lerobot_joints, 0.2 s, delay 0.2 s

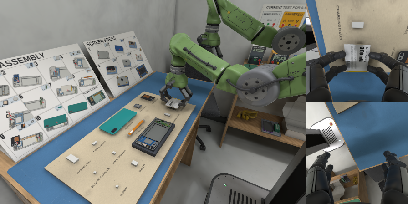R joints 1 -38 87 68 108 163 128, 418 -200 982, 0 2 -100, 93 -37 0, 126, tips 18 -74 147, 18 74 147, -18 74 147, -18 -74 147. L joints -23 -1 40 66 131 132 -25, 481 26 853, 1 0 -100, 100 0 1, 49, tips 18 33 133, 18 -32 133, -18 -32 133, -18 32 133. Torso joints 750. Base. Camera 265 616 1239, 42 -74 -53, -87 -49 0
{"right_j1.pos": 1.1, "right_j2.pos": -37.6, "right_j3.pos": 87.4, "right_j4.pos": 68.3, "right_j5.pos": 107.7, "right_j6.pos": 163.1, "right_j7.pos": 127.5, "right_grip.pos": 100, "right_thumb_x.pos": 18.4, "right_thumb_y.pos": -73.8, "right_thumb_z.pos": 146.7, "right_index_x.pos": 18.4, "right_index_y.pos": 73.7, "right_index_z.pos": 146.7, "right_middle_x.pos": -18.4, "right_middle_y.pos": 73.7, "right_middle_z.pos": 146.7, "right_ring_x.pos": -18.4, "right_ring_y.pos": -73.6, "right_ring_z.pos": 146.7, "left_j1.pos": -23.3, "left_j2.pos": -1.4, "left_j3.pos": 40.3, "left_j4.pos": 66.3, "left_j5.pos": 131.4, "left_j6.pos": 132.2, "left_j7.pos": -25.2, "left_grip.pos": 39, "left_thumb_x.pos": 18.4, "left_thumb_y.pos": 32.9, "left_thumb_z.pos": 133.1, "left_index_x.pos": 18.4, "left_index_y.pos": -32.3, "left_index_z.pos": 133.2, "left_middle_x.pos": -18.4, "left_middle_y.pos": -32.3, "left_middle_z.pos": 133.2, "left_ring_x.pos": -18.4, "left_ring_y.pos": 32.3, "left_ring_z.pos": 133.0, "t1.pos": 750.4, "forward.pos": 0.0, "left.pos": 0.0, "turn_left.pos": 0.0}

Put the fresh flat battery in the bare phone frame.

{"right_j1.pos": 1.0, "right_j2.pos": -37.7, "right_j3.pos": 87.4, "right_j4.pos": 68.3, "right_j5.pos": 107.7, "right_j6.pos": 163.1, "right_j7.pos": 127.6, "right_grip.pos": 100, "right_thumb_x.pos": 18.4, "right_thumb_y.pos": -73.8, "right_thumb_z.pos": 146.7, "right_index_x.pos": 18.4, "right_index_y.pos": 73.6, "right_index_z.pos": 146.7, "right_middle_x.pos": -18.4, "right_middle_y.pos": 73.6, "right_middle_z.pos": 146.7, "right_ring_x.pos": -18.4, "right_ring_y.pos": -73.6, "right_ring_z.pos": 146.7, "left_j1.pos": -17.7, "left_j2.pos": -7.4, "left_j3.pos": 45.9, "left_j4.pos": 69.1, "left_j5.pos": 128.4, "left_j6.pos": 136.7, "left_j7.pos": -33.9, "left_grip.pos": 27, "left_thumb_x.pos": 18.4, "left_thumb_y.pos": 29.4, "left_thumb_z.pos": 131.7, "left_index_x.pos": 18.4, "left_index_y.pos": -26.3, "left_index_z.pos": 131.9, "left_middle_x.pos": -18.4, "left_middle_y.pos": -26.2, "left_middle_z.pos": 131.7, "left_ring_x.pos": -18.4, "left_ring_y.pos": 26.5, "left_ring_z.pos": 131.7, "t1.pos": 750.4, "forward.pos": 0.0, "left.pos": 0.0, "turn_left.pos": 0.0}
